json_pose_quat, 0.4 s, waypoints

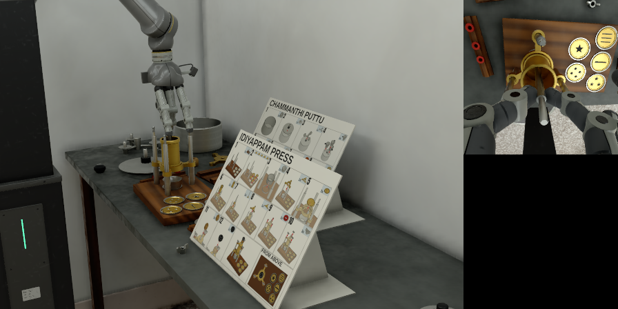R -93 -441 1006, -6 -2 -100, -100 5 6, 5, tips 0 -16 175, 30 94 176, 0 13 177, -30 95 176. Base. Camera -1775 181 1437, 86 -42 -29, -45 -89 -3
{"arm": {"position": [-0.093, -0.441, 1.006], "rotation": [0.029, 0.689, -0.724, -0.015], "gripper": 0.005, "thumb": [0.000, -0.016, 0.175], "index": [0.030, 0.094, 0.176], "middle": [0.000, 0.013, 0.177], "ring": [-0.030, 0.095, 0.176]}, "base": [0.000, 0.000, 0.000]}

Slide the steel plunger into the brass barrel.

{"arm": {"position": [-0.092, -0.441, 0.991], "rotation": [0.031, 0.689, -0.724, -0.014], "gripper": 0.000, "thumb": [0.000, 0.002, 0.167], "middle": [0.000, -0.013, 0.164]}}
